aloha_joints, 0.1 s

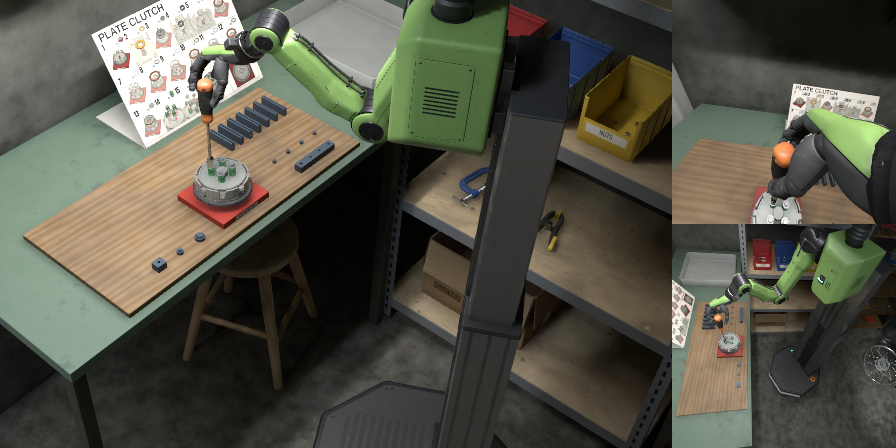R joints 15 9 120 -93 50, 548 -201 1162, 27 32 -91, 76 -65 -1, 53, tips 15 13 124, 24 81 126, 6 80 125, -10 40 66. Torso joints 928. Base. Camera -8 1325 2317, 12 -72 -69, -98 -20 4
[0.265, 0.158, 2.096, -1.623, 0.877, 0.55, 0.015, 0.013, 0.124, 0.024, 0.081, 0.126, 0.006, 0.080, 0.125, -0.010, 0.040, 0.066, 0.928, 0.000, 0.000, 0.000]

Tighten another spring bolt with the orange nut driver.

[0.289, 0.150, 2.079, -1.650, 0.801, 0.54, 0.015, 0.013, 0.124, 0.024, 0.081, 0.126, 0.006, 0.080, 0.125, -0.010, 0.040, 0.065, 0.928, 0.000, 0.000, 0.000]
